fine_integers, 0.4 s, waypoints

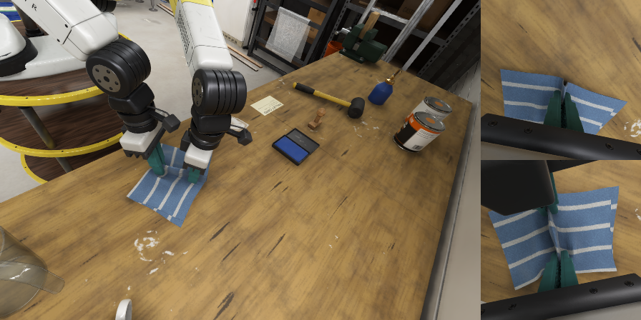R 663 5 27, 13 8 -99, 55 -84 0, 4. L 738 54 28, -12 -9 -99, 55 -83 0, 4. Camera 993 -156 494, -35 56 -75, 71 68 17
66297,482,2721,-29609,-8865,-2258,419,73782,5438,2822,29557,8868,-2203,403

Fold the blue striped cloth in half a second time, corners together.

66988,-239,8721,-30780,-9269,-2936,0,74474,4718,8822,28384,8524,-1492,0
